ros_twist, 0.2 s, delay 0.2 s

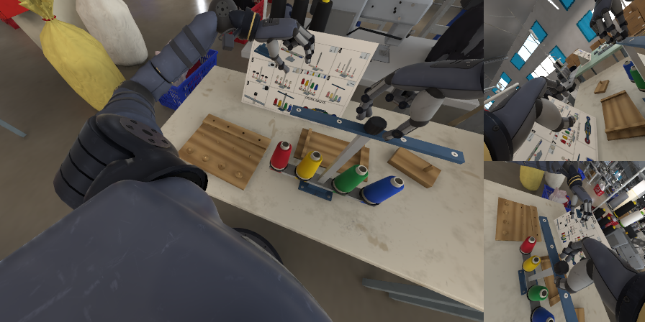R 438 19 312, 2 0 -100, 37 93 1, 42, tips 15 18 124, 24 75 126, 6 75 125, -10 40 63, -21 39 59. L 546 269 278, 36 -49 -79, -45 65 -61, 44, tips 15 -17 125, 24 -77 125, 6 -76 125, -10 -40 66, -22 -39 60. Base. Head 44 60. Camera 98 46 559, 36 35 -87, 70 -72 0

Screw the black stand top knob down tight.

right_twist: {linear: {x: 0.000, y: 0.000, z: 0.000}, angular: {x: -0.04, y: -0.03, z: 2.05}}
right_gripper: {position: 0.042}
right_thumb: {thumb_x: 0.000, thumb_y: 0.000, thumb_z: 0.000}
right_index: {index_x: 0.000, index_y: 0.000, index_z: 0.000}
right_middle: {middle_x: 0.000, middle_y: 0.000, middle_z: 0.000}
right_ring: {ring_x: 0.000, ring_y: 0.000, ring_z: 0.006}
right_little: {little_x: 0.000, little_y: 0.000, little_z: 0.000}
left_twist: {linear: {x: 0.000, y: 0.000, z: 0.000}, angular: {x: 0.00, y: 0.00, z: 0.00}}
left_gripper: {position: 0.044}
left_thumb: {thumb_x: 0.000, thumb_y: 0.000, thumb_z: 0.000}
left_index: {index_x: 0.000, index_y: 0.000, index_z: 0.000}
left_middle: {middle_x: 0.000, middle_y: 0.000, middle_z: 0.000}
left_ring: {ring_x: 0.000, ring_y: 0.000, ring_z: 0.000}
left_little: {little_x: 0.000, little_y: 0.000, little_z: 0.000}
cmd_vel: {linear: {x: 0.000, y: 0.000}, angular: {z: 0.00}}
head: {pan: 0.00, tilt: 0.00}
